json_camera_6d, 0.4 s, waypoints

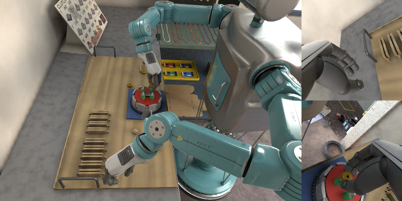R 7 -73 874, -6 68 73, 44 68 -59, 17, tips 15 30 125, 25 61 126, 7 63 125. L -86 215 593, -8 69 72, 89 -28 37, 21, tips 15 -29 125, 23 -64 126, 7 -65 126. Base. Camera 1552, 8 -69 -72
{"right": {"position": [0.007, -0.073, 0.874], "rotation": [0.896, -0.288, 0.338, 0.440, 0.675, -0.592], "gripper": 0.017, "thumb": [0.015, 0.030, 0.125], "index": [0.025, 0.061, 0.126], "middle": [0.007, 0.063, 0.125]}, "left": {"position": [-0.086, 0.215, 0.593], "rotation": [-0.453, -0.663, 0.596, 0.888, -0.278, 0.366], "gripper": 0.021, "thumb": [0.015, -0.029, 0.125], "index": [0.023, -0.064, 0.126], "middle": [0.007, -0.065, 0.126]}, "base": [0.000, 0.000, 0.000]}

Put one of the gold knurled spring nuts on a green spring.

{"right": {"position": [0.007, -0.067, 0.879], "rotation": [0.896, -0.288, 0.339, 0.440, 0.676, -0.591], "gripper": 0.002, "thumb": [0.017, 0.042, 0.122], "index": [0.023, 0.052, 0.124], "middle": [0.006, 0.059, 0.124]}, "left": {"position": [-0.086, 0.215, 0.593], "rotation": [-0.453, -0.664, 0.596, 0.888, -0.278, 0.366], "gripper": 0.021, "thumb": [0.015, -0.029, 0.125], "index": [0.023, -0.064, 0.126], "middle": [0.007, -0.064, 0.126]}, "base": [0.000, 0.000, 0.000]}
